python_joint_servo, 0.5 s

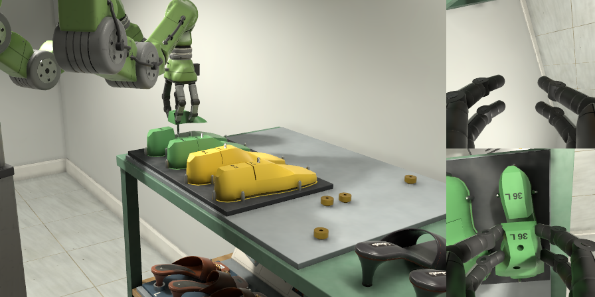R joints -25 -2 60 53 122 147 76, 484 -3 116, -3 1 -100, 34 94 0, 33, tips 19 -26 146, 18 23 145, -18 31 146, -18 -28 146. L joints 8 -5 46 88 139 120 97, 595 271 203, 53 7 -85, -71 58 -40, 39, tips 18 28 146, 18 -27 147, -18 -28 147, -18 28 146. Torso joints 794. Base. Camera -544 -1055 474, 72 63 -29, 66 -75 0
right.servo_j([-0.436, -0.042, 1.053, 0.926, 2.130, 2.566, 1.326])
right.gripper.move(0.033)
right.move_thumb(0.019, -0.026, 0.146)
right.move_index(0.018, 0.023, 0.145)
right.move_middle(-0.018, 0.031, 0.146)
right.move_ring(-0.018, -0.028, 0.146)
left.servo_j([0.141, -0.082, 0.806, 1.536, 2.430, 2.092, 1.691])
left.gripper.move(0.039)
left.move_thumb(0.018, 0.028, 0.146)
left.move_index(0.018, -0.027, 0.147)
left.move_middle(-0.018, -0.028, 0.147)
left.move_ring(-0.018, 0.028, 0.146)
torso.move(0.794)
base.move(0.000, 0.000, 0.000)

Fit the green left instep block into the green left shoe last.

right.servo_j([-0.438, -0.044, 1.001, 0.963, 2.170, 2.513, 1.350])
right.gripper.move(0.018)
right.move_thumb(0.018, 0.007, 0.129)
right.move_index(0.018, -0.019, 0.121)
right.move_middle(-0.018, -0.021, 0.118)
right.move_ring(-0.018, 0.021, 0.118)
left.gripper.move(0.040)
left.move_thumb(0.018, 0.028, 0.147)
left.move_index(0.018, -0.028, 0.147)
left.move_ring(-0.018, 0.028, 0.147)
